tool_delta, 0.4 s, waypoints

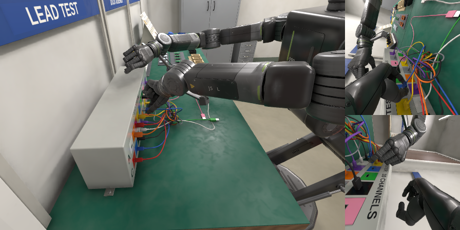R -181 237 623, -83 42 -37, 21 -37 -90, 6, tips 17 32 106, 18 62 108, 6 43 74, -10 40 66, -21 39 59. L -86 334 533, -60 80 4, 3 7 -100, 3, tips 16 -34 124, 17 -59 125, 6 -45 63, -10 -43 56, -22 -42 51. Base. Camera 431, -1 56 83, 100 2 0

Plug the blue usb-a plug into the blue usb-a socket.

R500500500500500500499t500499500i500500500m500500500r500500500l500500500 L499497502497497502497t503474489i504525488m500501500r500501500l501501502
